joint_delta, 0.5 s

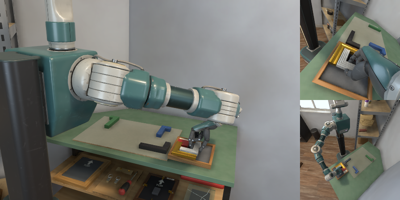R joints 71 44 -91 54 126 -90 -93, 514 -258 889, -31 -2 -95, -21 98 4, 9, tips 16 32 124, 16 66 125, 6 45 63, -10 43 56, -22 42 51. Torso joints 759. Base. Camera -389 -577 1428, 80 50 -33, 54 -84 3

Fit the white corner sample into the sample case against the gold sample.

R494498501496498503495491t502513496i502487497m500500500r500500500l501499501 B500500500
